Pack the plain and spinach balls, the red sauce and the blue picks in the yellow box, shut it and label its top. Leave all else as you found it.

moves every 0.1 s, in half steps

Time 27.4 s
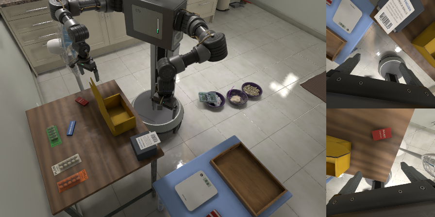C550 R394722495500600500413500549110e360639542 L510720426500600500413500549110e562629449

R500500500500500500460
R500492498498498500500
R500482498496492500500e502478504
R503460494494482501500e501454510
R503438490490472501500e506424517
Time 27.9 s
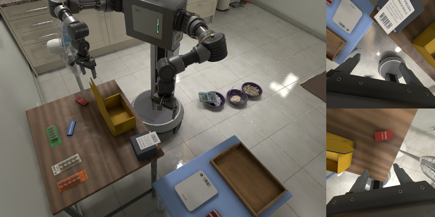C550 R395717495500600497409501542070e360635543 L510720426500600500413500549110e562629449

R506412485484462500500e509398529
R506396483480456502500e507394541
R506386481480450502500e503412547
R506386481480448502500e499434548
R506384479480448500500e499442548
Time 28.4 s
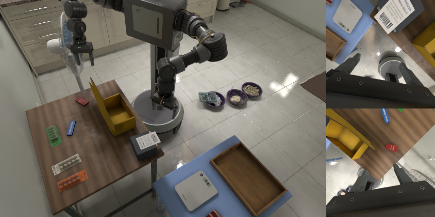C550 R396691490503598481400503502070e361613553 L510720426500600500413500549110e562629449

R506388481480450500500
R506392481480454502500
R508404485482458502500
R506426487486468500500
R503452490492478499500
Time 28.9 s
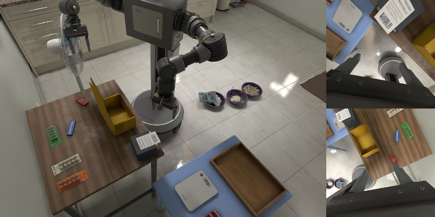C550 R398668486511594469405500467070e361603562 L510720426500600500413500549110e562629449

R501474494496488500500
hold
hold
hold
B500500501
B500500506
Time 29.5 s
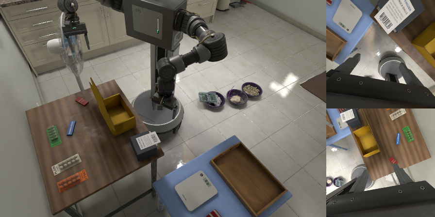C550 R398666485513594468407500464070e362602563 L510720426500600500413500548110e562629449

B500500516
B500500529
R504498498 L504500500 B500500541
R506498497 L506500501 B500500551
B500500559
